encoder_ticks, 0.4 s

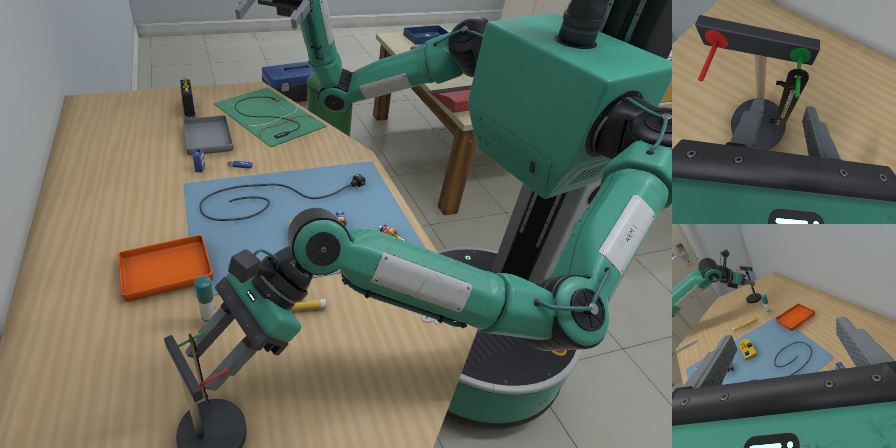R joints 47 41 9 114 -95 84 -7, 582 -325 317, 68 69 -24, 72 -70 0, 110. L joints 72 25 -49 66 -150 70 37, 902 274 113, 77 10 -63, 14 -99 0, 43. Torso joints 458. Camera 944 647 648, -38 -66 -65, -89 45 5
2581,2518,2149,3347,965,3000,1968,110,2869,2333,1494,2800,339,2840,2465,43,458

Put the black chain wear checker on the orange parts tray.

2581,2518,2149,3346,965,3000,1968,110,2869,2333,1494,2800,339,2841,2465,0,458
